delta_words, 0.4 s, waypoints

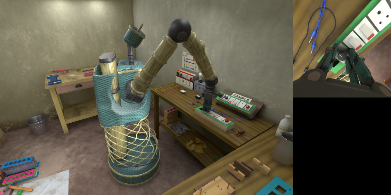R 446 633 1052, 0 100 0, -57 0 -82, 33. Base. Camera 1444, -2 44 90, 100 4 0

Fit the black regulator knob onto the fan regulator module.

R left 1 up 28 near 1 tipaway 0 B500500500
